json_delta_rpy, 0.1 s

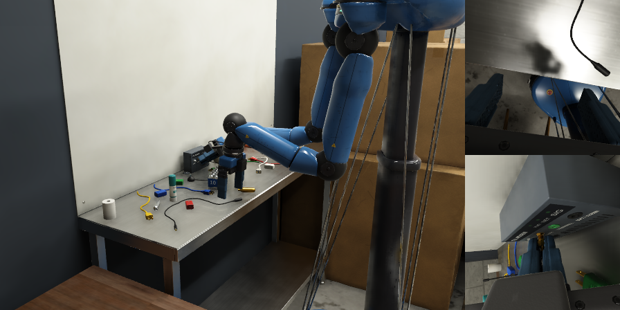R 609 -300 51, 84 32 -44, -23 -52 -82, 7. L 438 119 82, 7 -3 -100, -42 -91 0, 94. Base. Camera 278 1482 606, 11 -95 -28, -99 -11 0

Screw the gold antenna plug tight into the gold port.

{"right": {"grip": 0.24}}
